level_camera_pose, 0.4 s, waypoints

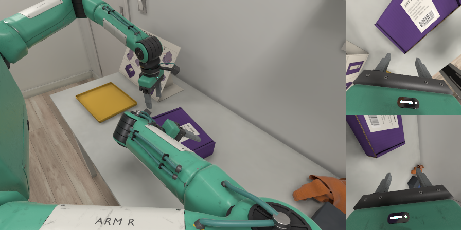R 60 486 406, 74 62 25, 54 -78 32, 70. L -64 484 650, 5 100 2, -41 4 -91, 70. Base. Camera 660, 1 65 76, 100 -2 0
R515622351574562525554422532070 L484621412505600502459504409070 B500500500

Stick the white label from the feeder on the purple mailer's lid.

done
